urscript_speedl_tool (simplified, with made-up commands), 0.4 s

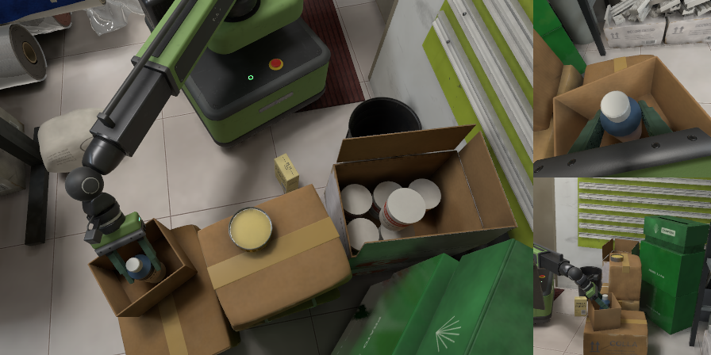R -341 855 106, 29 74 -61, -90 0 -43, 57. Camera 1206, -4 93 37, 100 5 0

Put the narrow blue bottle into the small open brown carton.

speedl(in_tool([0.000, 0.001, 0.002, 0.01, 0.01, -0.02]), a=5)
rq_move(85)
